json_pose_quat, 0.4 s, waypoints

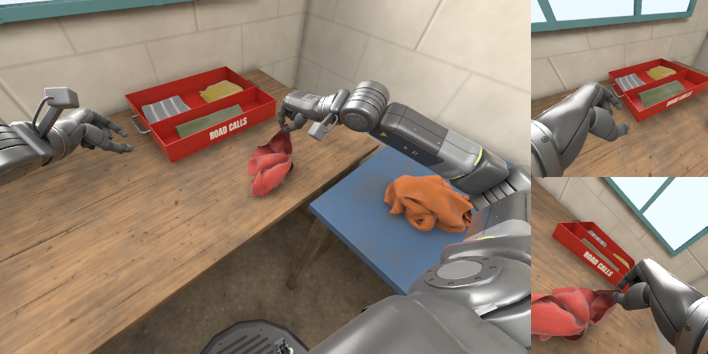R 515 -328 939, 39 6 -92, 88 28 39, 0, tips 15 40 124, 16 54 125, 7 45 63, -10 43 56, -22 42 51. L 587 45 965, 19 -56 -81, -98 -9 -17, 17, tips 15 -24 124, 15 -69 125, 6 -44 74, -10 -41 66, -22 -39 59. Base. Head -28 44. Camera 122 -40 1299, 55 -34 -76, -47 -88 5
{"right": {"position": [0.515, -0.328, 0.939], "rotation": [0.141, 0.582, 0.788, 0.142], "gripper": 0.000, "thumb": [0.015, 0.040, 0.124], "index": [0.016, 0.054, 0.125], "middle": [0.007, 0.045, 0.063], "ring": [-0.010, 0.043, 0.056], "little": [-0.022, 0.042, 0.051]}, "left": {"position": [0.587, 0.045, 0.965], "rotation": [0.141, 0.682, -0.661, 0.278], "gripper": 0.017, "thumb": [0.015, -0.024, 0.124], "index": [0.015, -0.069, 0.125], "middle": [0.006, -0.044, 0.074], "ring": [-0.010, -0.041, 0.066], "little": [-0.022, -0.039, 0.059]}, "base": [0.000, 0.000, 0.000], "head": [-0.488, 0.768]}

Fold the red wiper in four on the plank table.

{"right": {"position": [0.528, -0.298, 0.985], "rotation": [0.075, 0.591, 0.794, 0.121], "thumb": [0.017, 0.061, 0.115], "index": [0.020, 0.034, 0.116], "ring": [-0.011, 0.044, 0.055], "little": [-0.021, 0.041, 0.052]}, "left": {"thumb": [0.015, -0.025, 0.124], "index": [0.015, -0.068, 0.125], "ring": [-0.009, -0.041, 0.066], "little": [-0.022, -0.039, 0.060]}}
